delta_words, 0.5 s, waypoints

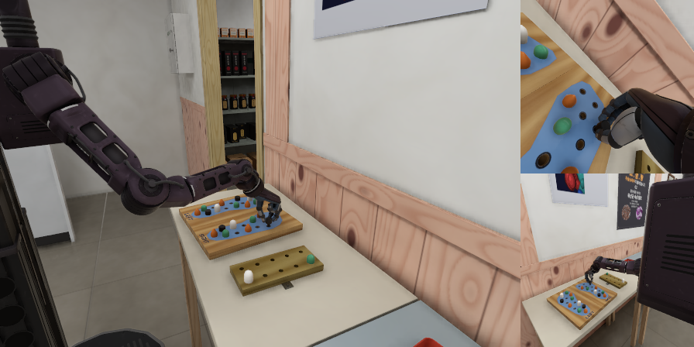R 18 439 822, 1 100 -3, 88 0 47, 12, tips 12 25 104, 20 48 105, 4 52 105, -8 36 47, -18 35 42. Camera 491, -1 33 94, 100 2 0

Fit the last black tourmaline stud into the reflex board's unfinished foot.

R down 25 near 1 close 12t500520493i498493498m501485493r500499501l501499501
